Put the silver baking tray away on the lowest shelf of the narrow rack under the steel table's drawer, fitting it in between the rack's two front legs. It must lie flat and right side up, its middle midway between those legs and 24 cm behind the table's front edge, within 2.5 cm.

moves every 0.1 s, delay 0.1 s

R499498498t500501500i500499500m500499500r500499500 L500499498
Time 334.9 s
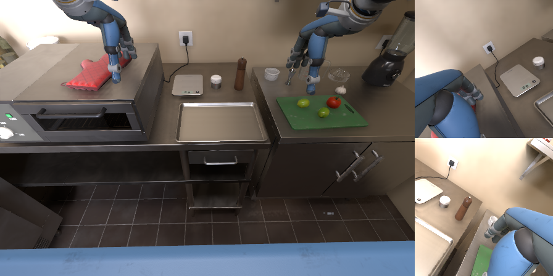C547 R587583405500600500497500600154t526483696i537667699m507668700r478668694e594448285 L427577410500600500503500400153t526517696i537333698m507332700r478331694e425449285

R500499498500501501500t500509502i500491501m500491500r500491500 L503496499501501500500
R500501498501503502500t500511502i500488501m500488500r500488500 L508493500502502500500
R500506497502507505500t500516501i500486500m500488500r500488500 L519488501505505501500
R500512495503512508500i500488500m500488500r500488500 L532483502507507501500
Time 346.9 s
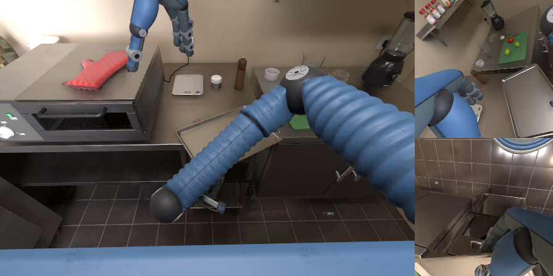C547 R516645354545500589501600500013t527556698i537593700m507597700r478593693e558560340 L472554377484599505433493427153t527518696i537333698m507332700r478331694e419439262

R495500499501499500500t500504500i500495500 L501498498
Rt500504500i500495500
Rt500504500i500498500
Rt500505498i500497498m500498499
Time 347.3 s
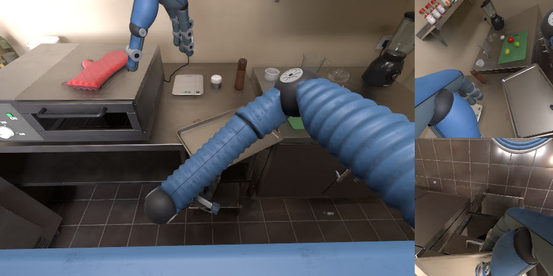C547 R514646353545500589500600500006t527560698i537588700m507597700r478593693e555561339 L472554377484599505433493426153t527518696i537333698m507332700r478331694e419439262

Rt501516494i500490496m500495498r500499500
Rt503527489i499484493m500492496r500497499
Rt503529488i499482493m500492497
R500499498r500497499
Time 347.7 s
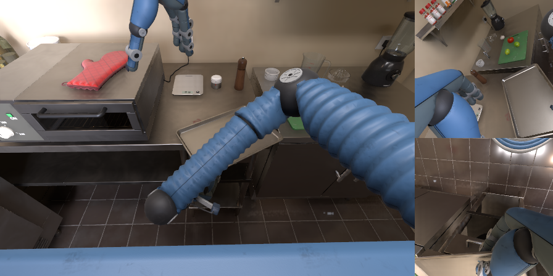C547 R513645354544499590500600500001t527563697i537587699m507592698r478592693e555560339 L472554377484599505433493426153t527518696i537333698m507332700r478331694e419439262

Ri500481493
Rt503527489
Rr500499500 L503498498
L504498498
hold
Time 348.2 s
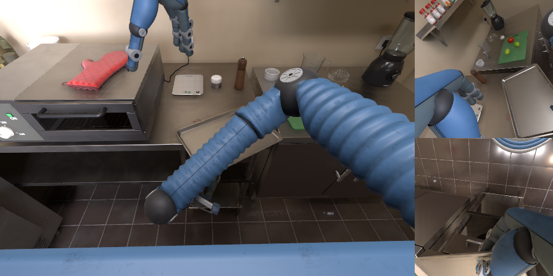C547 R513645354544500590500600500000t527564697i538587700m507589697r478590692e556560339 L472554377484599505433493426153t527518696i537333698m507332700r478331694e419439262

hold
hold
hold
hold
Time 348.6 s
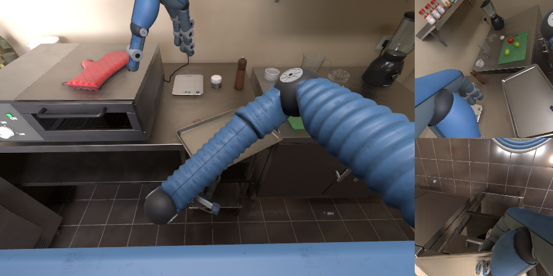C547 R513645354544500590500600500000t527564697i538587700m507589697r478589692e555560339 L472554377484599505433493426153t527518696i537333698m507332700r478331694e419439262

hold
hold
R501496499501500499500
R500492499503500497500
R501486500507498495500
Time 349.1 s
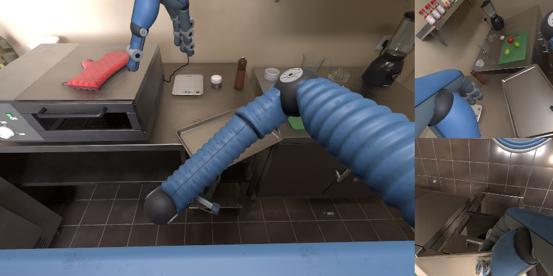C547 R513645354544499590500600501000t528564697i538587700m507589697r478589692e555560339 L472554377484599505433493426153t527518696i537333698m507332700r478331694e419439262

R503481502510496494500
R509482505511490494500
R516486507510485495500t502526490i498481492r500497499
R523491507508479497500
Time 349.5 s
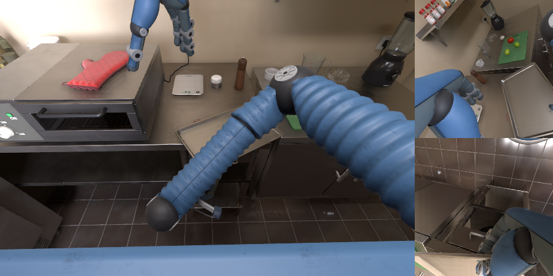C547 R514640355539490591505599509000t527564697i538587700m507590697r478591693e553559339 L473554377484599505433493426153t527518696i537333698m507332700r478331694e419439262

R528495508507476498500
R531497506507475498500e521470506
R532498504507475498500e518473504
R532498501507476499500e515474504
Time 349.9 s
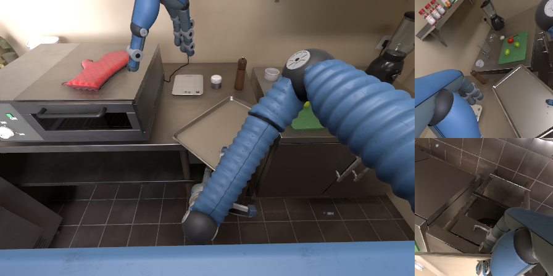C547 R520639358514483598503599516000t527564697i537588700m507590697r478590693e558551341 L473554377484599505433493427153t527518696i537333698m507332700r478331694e419439262

R532498499506478499500e517482502
R531497496506480499500e522488503
R531497495506481499500e533497503
R531498492506482499500m501496498r501497499e541504503
